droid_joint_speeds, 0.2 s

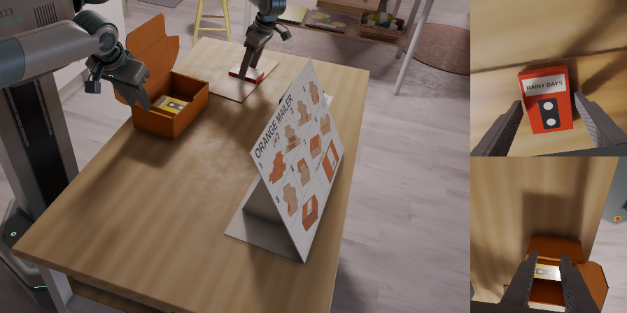R joints 103 26 -93 116 -71 63 -17, 472 52 164, -11 42 -90, -97 -25 0, 34. L joints 82 81 -86 101 -85 98 -149, 436 563 31, -24 -5 -97, 19 -98 0, 80. Torso joints 662. Base. Camera 1172 -490 768, -44 60 -67, 78 63 6

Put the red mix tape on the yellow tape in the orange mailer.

[0.00, 0.00, 0.00, 0.00, 0.00, 0.00, 0.00, 0.73, -0.03, 0.00, -0.01, 0.01, -0.01, -0.04, 0.00, 0.38, 0.000, 0.000, 0.000, 0.00]
